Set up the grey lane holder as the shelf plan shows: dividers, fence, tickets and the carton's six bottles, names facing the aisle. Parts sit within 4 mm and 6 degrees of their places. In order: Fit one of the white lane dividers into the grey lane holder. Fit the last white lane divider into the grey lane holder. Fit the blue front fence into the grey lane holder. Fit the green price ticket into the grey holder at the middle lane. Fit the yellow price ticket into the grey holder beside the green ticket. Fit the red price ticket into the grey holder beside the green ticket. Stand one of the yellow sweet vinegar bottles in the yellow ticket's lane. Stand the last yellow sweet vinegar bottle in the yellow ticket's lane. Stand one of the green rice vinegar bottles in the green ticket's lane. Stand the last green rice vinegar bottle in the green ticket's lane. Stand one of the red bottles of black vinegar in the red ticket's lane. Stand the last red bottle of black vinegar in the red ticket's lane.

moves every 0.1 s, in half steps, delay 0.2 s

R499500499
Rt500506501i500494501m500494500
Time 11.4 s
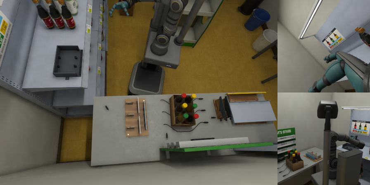C569 R490668437507495400400495493080t513490603i518589604m503590605e575650445

R499498499t500511501i500489501m500488500
Rt500511501i500487501m500488500
Rt500512500i500489500m500488500
R499498496t500511500i500489500m500488500
Rt500512500i500490500m500488500
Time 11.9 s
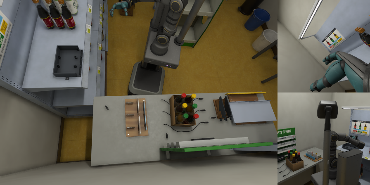C569 R489668437507495400400495493064t513501605i518577606m503578605e575650445

Rt500512500i500489500m500488500
Rt500511500i500488500m500488500
Rt500510500i500494500m500495500
Rt500503500i500495500m500495500
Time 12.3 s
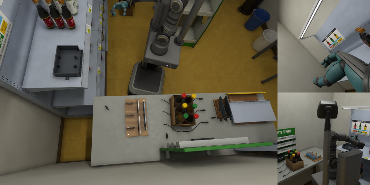C569 R489668436507495400400495493036t513514605i518563606m503563605e575650445

Rt500504500
R497500497t501506498i500493498m500496499
Rt500502500i500499500m500499500
hold
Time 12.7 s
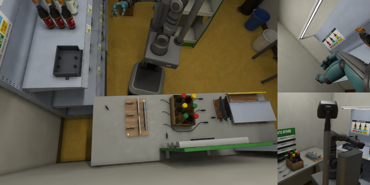C569 R489668436507495400400495493023t513521605i518557606m503557605e575650445

hold
Ri500501500
hold
R499500496
R497506484507496502500
R493522453518488508500
R490546410536474516500
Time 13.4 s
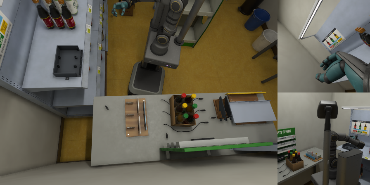C569 R489668436507495400400495493021t513522605i518556605m503556605e575650445

R492572365552456529500
R506598320568436546500
R531620288577414565500
R562634268577394587500
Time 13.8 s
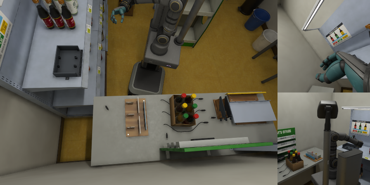C569 R489679417527523406406486469021t513522605i518556605m503556605e570649446

R597642263567374606500
R628640268550358622500
R654628282526344629500
R672610302505338629500
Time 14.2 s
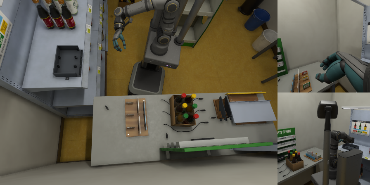C569 R500700386548569446448473419021t513522605i518556605m503556605e560650442

R680588324484340621500e463514447
R682564346468348606500
R672542371460364587500
R652524397459386568500
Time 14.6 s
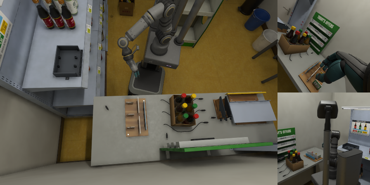C569 R526720355516597481551476418021t513522605i518556605m503556605e553652434

R621512425463412549500
R579504454474444531500
R541502477486470515500
R516500491
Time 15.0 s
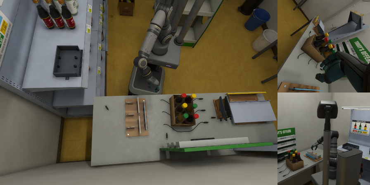C569 R551724337495592462596494474021t513522605i518556605m503556605e552654427

hold
hold
hold
hold
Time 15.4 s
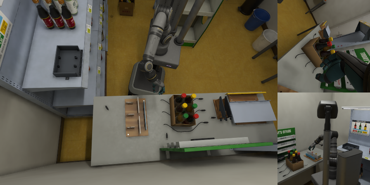C569 R553724335495591460598496479021t513522605i518556605m503556605e552654427

hold
R499500501
hold
hold
R499498501
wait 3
B500499501
B502493505
B506482512
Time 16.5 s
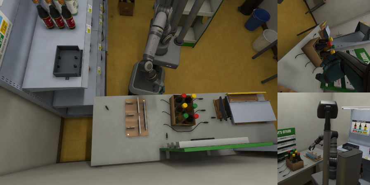C569 R553724336495591460598496479021t513522605i518556605m503556605e552654427

B510469521
B514457529
B517449535
B519443539
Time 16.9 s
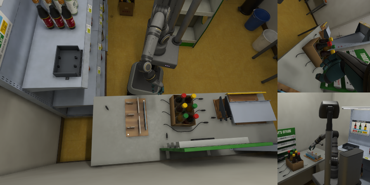C569 R548724334497591460599496484021t513522605i518556605m503556605e542654425

B521440542
B521439542
B520442540
B517449536
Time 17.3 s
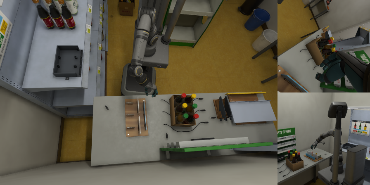C569 R537724328502591460600496496021t513522605i518556605m503556605e520654418

B514458530
R504500500 B510469521
B506481512
hold
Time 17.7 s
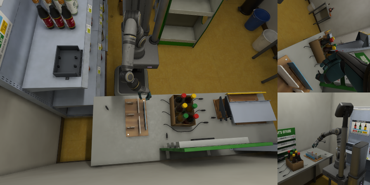C569 R529724323506591460600496505021t513522605i518556605m503556605e505654411

R504500500498500501500
R503500501
hold
hold
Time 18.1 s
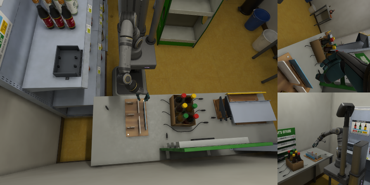C569 R529724322506591460600496506021t513522605i518556605m503556605e503654410

hold
hold
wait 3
R495532498
R490564498
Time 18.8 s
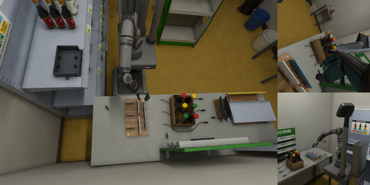C569 R528724322506591459600496506021t513522605i518556605m503556605e503654410

R486592498
R484598499
R485600501
R485598501
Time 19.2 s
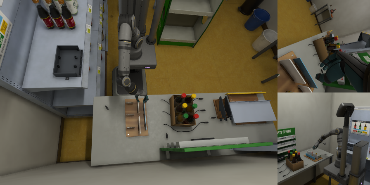C569 R526738322506591459600496506021t513522605i518556605m503556605e499657406

R489594501
R494584501
R497566499
R500546500
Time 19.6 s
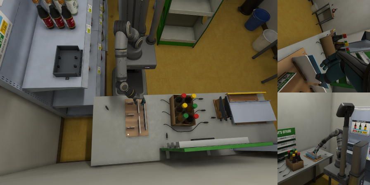C569 R525752322506591459600496506021t513522605i518556605m503556605e493662399

R500526500
hold
hold
hold
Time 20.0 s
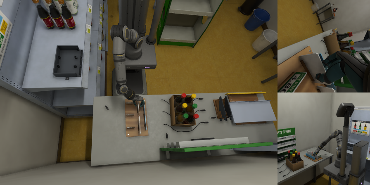C569 R525758322506591459600496506021t513522605i518556605m503556605e491665396

hold
Rt500506500i500495500m500495500
hold
Rt500506500i500494500m500494500
Rt500506500i500494500m500494500
Rt500505500i500494500m500494500
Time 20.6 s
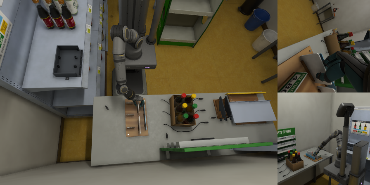C569 R525758322506591459600496506011t513528605i518551606m503551606e491665396

Rt500506500i500494500m500494500
Rt500506500i500494500m500494500
Rt500504499i500497499m500498499
Rt500504498
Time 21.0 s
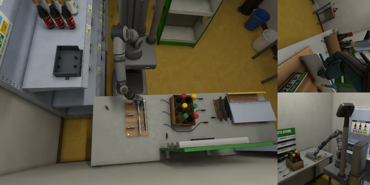C569 R525758322506591459600496506000t513532605i518545606m503545606e491665396

hold
hold
hold
hold
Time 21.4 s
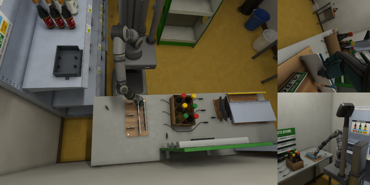C569 R525758322506591459600496506000t513533605i518545606m503545605e491665396

R500478500
R498454501502502499500
R496426500502510499500
R491406500500518500500
R475390503500526500500
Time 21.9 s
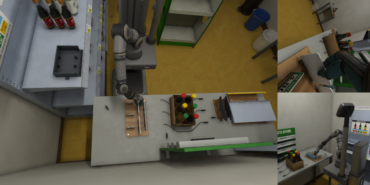C569 R524750322505591460600496503000t513533605i518545606m503545605e493662399

R453384509500532500500
R423396515500536500500
R399418521500538500500
R380442528500538500500
